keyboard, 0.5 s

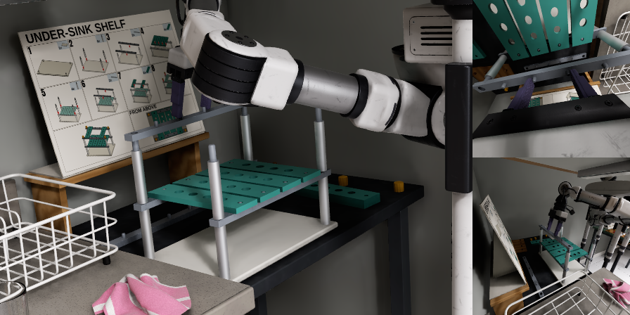R -111 270 1465, -20 96 18, -65 1 -76, 72. Base. Camera 1406, -2 25 97, 100 9 0

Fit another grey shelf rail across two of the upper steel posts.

> f12 x10
